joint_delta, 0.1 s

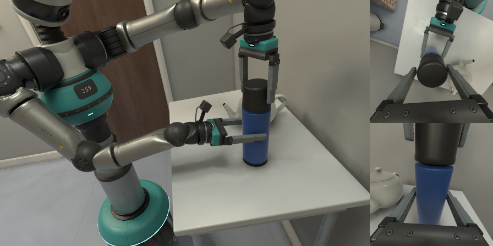R joints 30 -10 -42 73 -154 23 -12, 527 240 122, 65 74 -17, 75 -66 -1, 73. L joints 103 33 -95 55 -82 99 -87, 529 239 238, 0 0 -100, -94 33 0, 80. Torso joints 178. Camera 752 -246 512, -61 58 -55, 75 64 -16

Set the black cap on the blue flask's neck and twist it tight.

R499501499499500500500490 L500500500500500500504500
